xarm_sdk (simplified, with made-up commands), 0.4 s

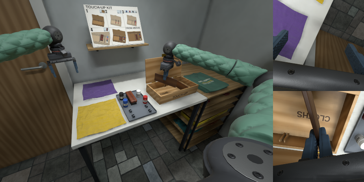R 615 -651 164, 1 0 -100, -24 97 0, 5. L 904 -66 247, 0 0 -100, 0 100 0, 110. Base. Head -35 32. Camera 135 -57 522, 69 -48 -54, -57 -82 0
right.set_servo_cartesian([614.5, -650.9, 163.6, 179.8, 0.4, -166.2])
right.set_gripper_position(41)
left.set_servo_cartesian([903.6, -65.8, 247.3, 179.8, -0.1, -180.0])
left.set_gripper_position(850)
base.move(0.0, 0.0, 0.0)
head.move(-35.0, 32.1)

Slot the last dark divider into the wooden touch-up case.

right.set_servo_cartesian([613.8, -722.8, 158.8, 180.2, 0.2, -181.5])
right.set_gripper_position(2)
left.set_servo_cartesian([903.8, -65.8, 247.1, 179.8, -0.1, -180.0])
head.move(-34.9, 32.1)
